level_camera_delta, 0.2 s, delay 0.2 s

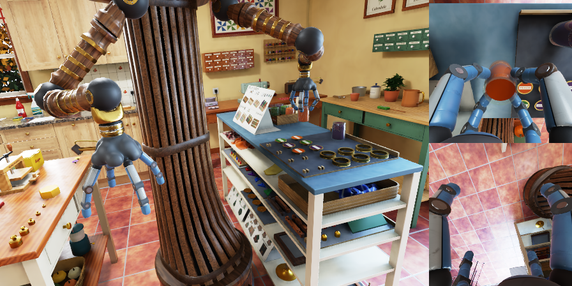R -280 350 633, 0 100 0, 73 0 68, 195, tips 0 -110 179, 109 0 179, 0 109 179, -109 0 179. L 504 341 1494, 0 100 0, 86 0 -52, 61, tips 0 41 179, 40 0 179, 0 -40 178, -40 -1 178. Base. Camera 505, -3 33 94, 100 9 0

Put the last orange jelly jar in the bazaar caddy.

R500500500500500500500m500500500 L473491609500500500485t500479491i472500487m500528487r529501487 B500500500
